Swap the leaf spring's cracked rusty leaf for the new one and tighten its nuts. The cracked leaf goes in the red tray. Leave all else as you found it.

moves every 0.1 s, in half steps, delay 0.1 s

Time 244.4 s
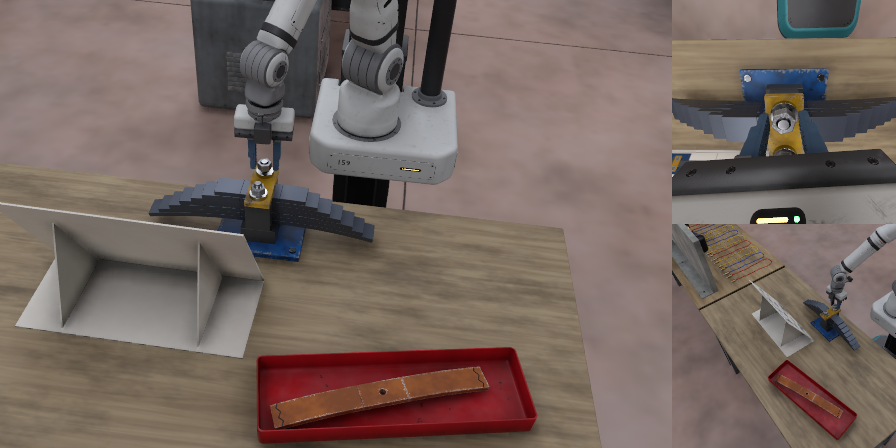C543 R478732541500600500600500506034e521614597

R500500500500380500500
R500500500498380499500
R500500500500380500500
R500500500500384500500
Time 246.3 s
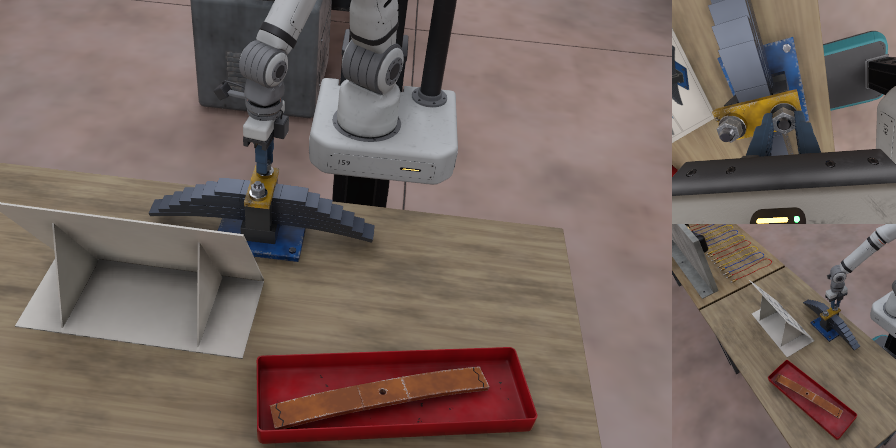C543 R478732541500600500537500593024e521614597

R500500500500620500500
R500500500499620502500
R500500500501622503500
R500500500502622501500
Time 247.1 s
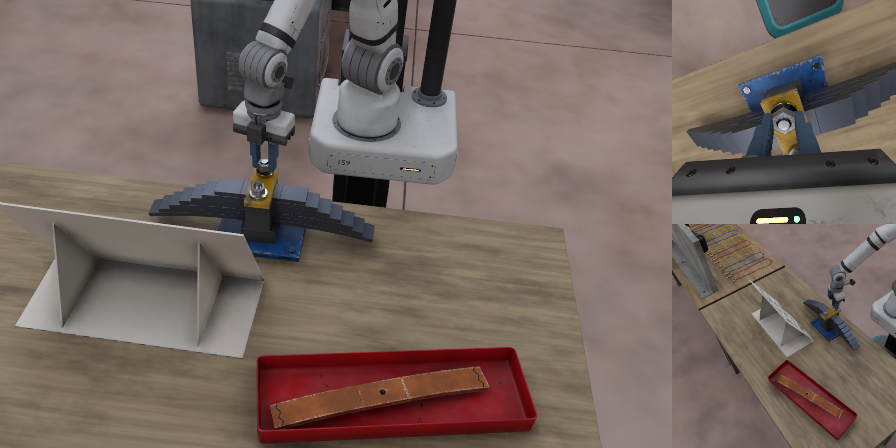C543 R477732540500600500589500454024e520615596

R502500501501620503500
R502500501501622503500
R502500501501622503500
R502500501502620501500
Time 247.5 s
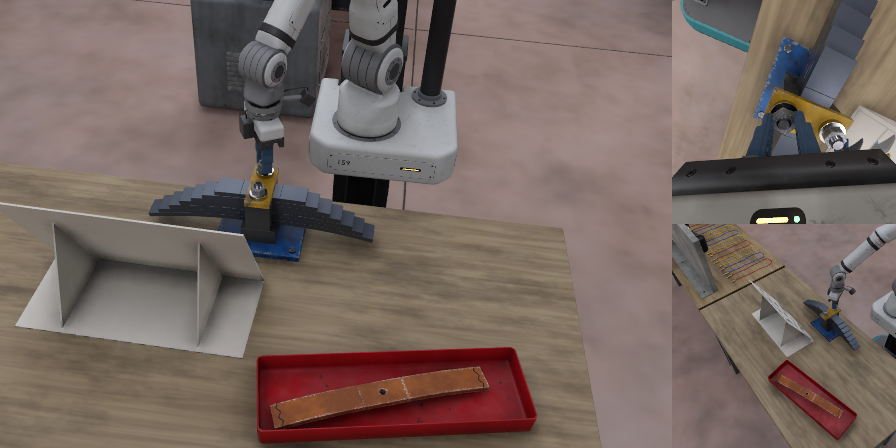C543 R477732541500600500526500403024e520614596

R502500501502620501500
R502500501502620501500
R502500501502620501500
R502500501502620501500
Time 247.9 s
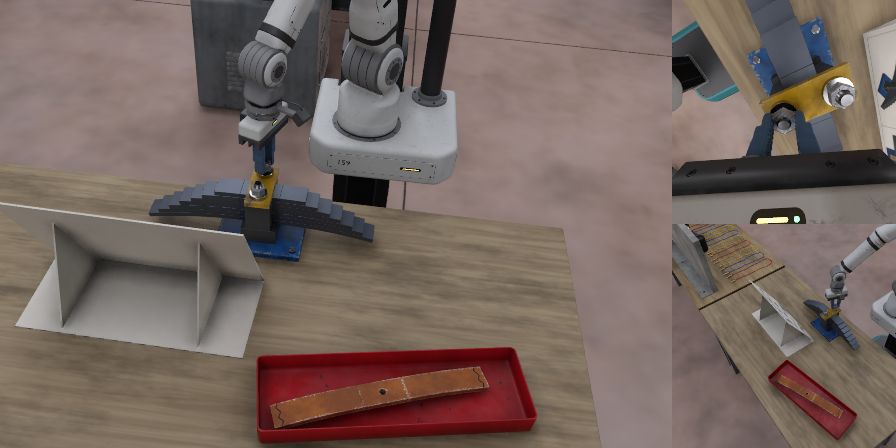C543 R477733541500600500446500416024e520614596

R500500500502622501500
R500500500502622501500
R500500500502618501500
R500500500502604501500
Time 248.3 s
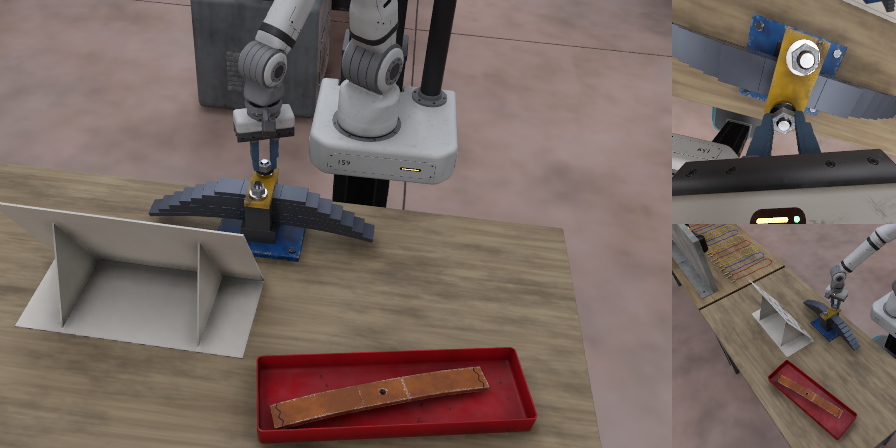C543 R477733541500600499401500484024e520614596

R500500500502584501510
R500500500502550501500
hold
hold
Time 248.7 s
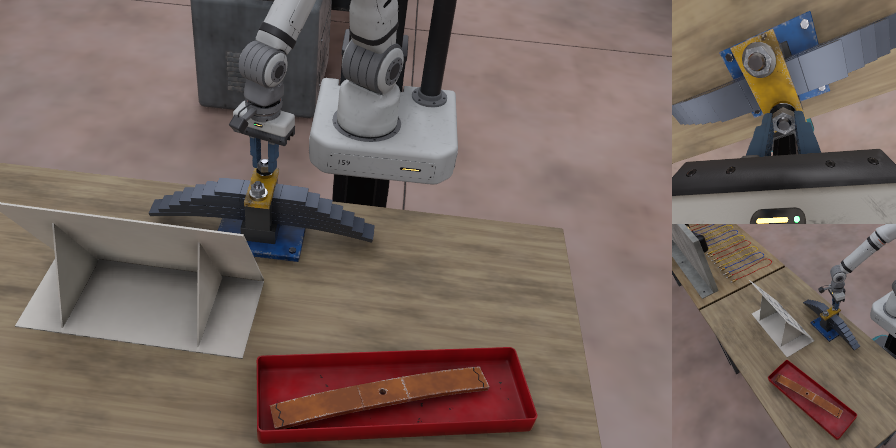C543 R477733541500600499409501541027e520614597

R500500500500492500500
R500500500500452500500
R500500500501410498500
R500500500501386498500
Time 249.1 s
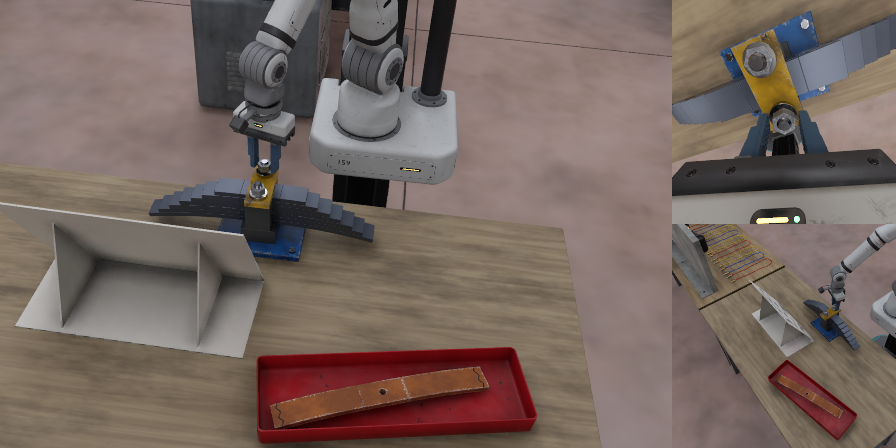C543 R477733541500600500408500539034e520614596

R500500500500380500500
R502500501500380500500
R502498501500380500500
R500498500501380498500
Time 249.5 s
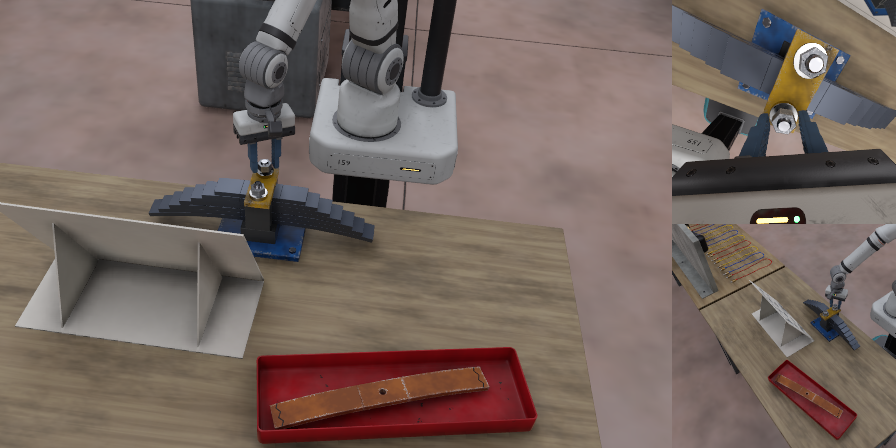C543 R477733541500600500407500463034e520615596

R498500499501380498500
R498500499501380498500
R500500500500380500500
R502500501500380500500
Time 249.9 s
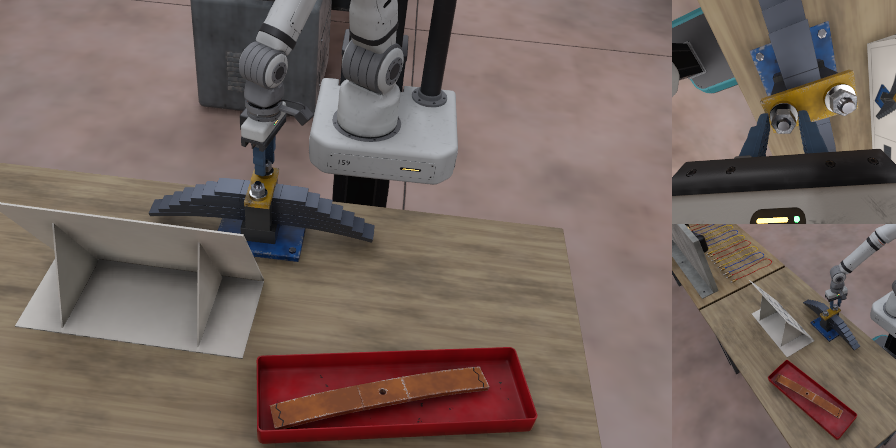C543 R477733540500600500475500403034e520615596

R502500501501380498500
R498500499501378498500
R498500499501378498500
R499500502500380500500
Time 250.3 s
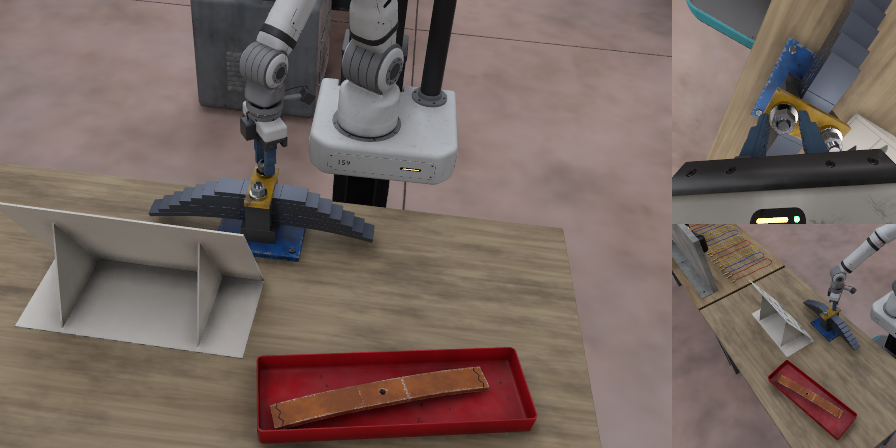C543 R478733541500600500545500411034e520615596

R500498500500380500500
R500498500501380498500
R500500500501380498500
R500500500501380498500
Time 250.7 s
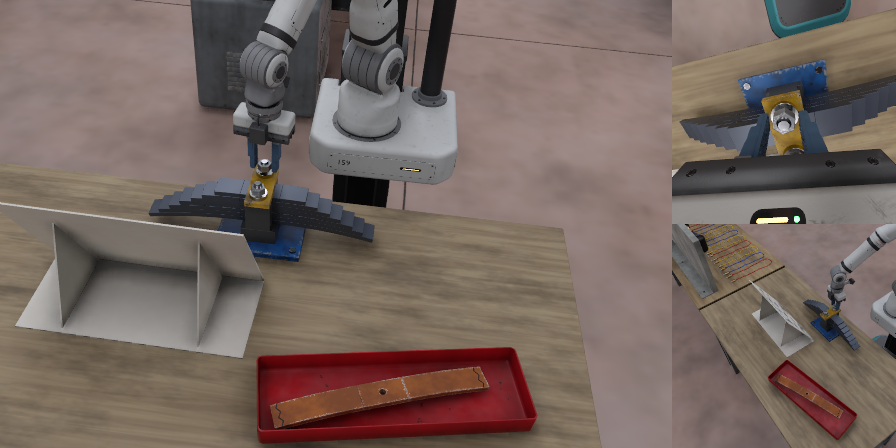C543 R477733541499600500597501474034e520615596

R500500500498380499500
R500500500498380499500
R500500500500380500500
R500500500500380500500
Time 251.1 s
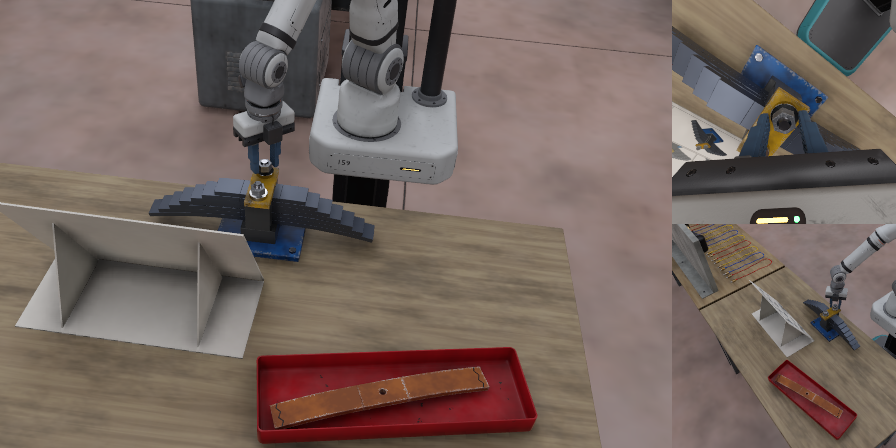C543 R477733541500600499578500563034e520615596

R500500500500384500500
R500500500500402500500
R500498500500426500466
R500498500500458500500
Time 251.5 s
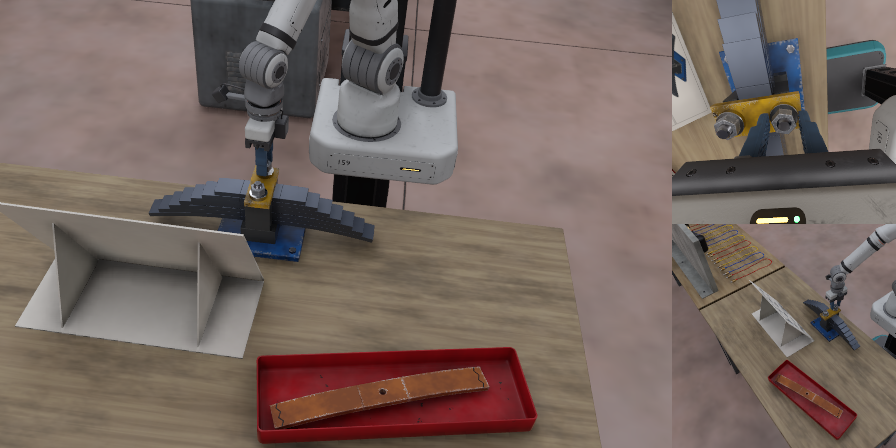C543 R477733541500600500512500599034e520615596

R500500500500480500500
R500500500
hold
hold
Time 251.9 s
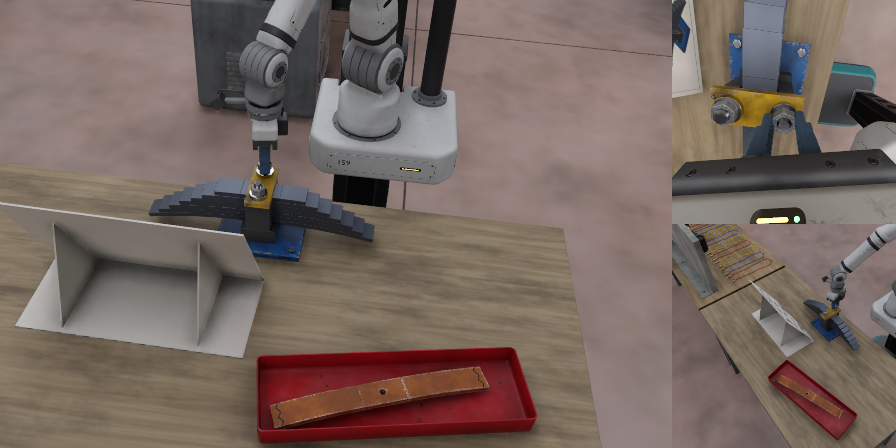C543 R477733541500600500491500600024e520614596

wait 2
R500500500500542500500
R500500500500586500500
R500500500500614500500
R500500500500618500500
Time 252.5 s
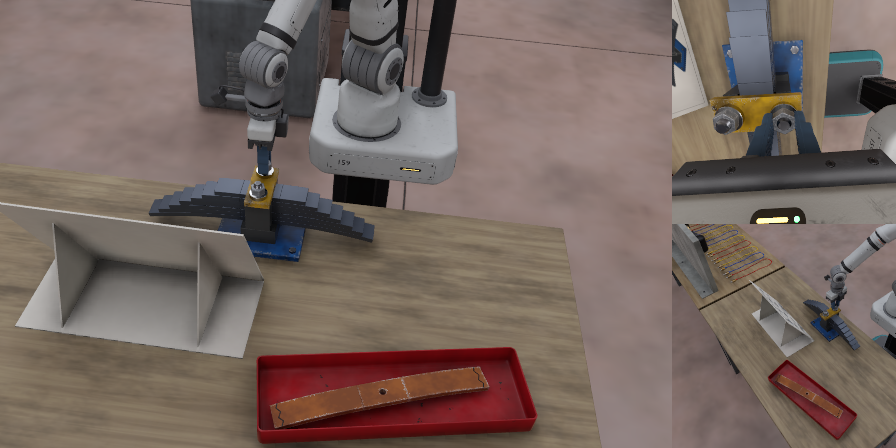C543 R477733541500600500519500598024e520614597

R500500500500620500500
R500500500500620500500
R500500500500620500500
R500500500502620501500
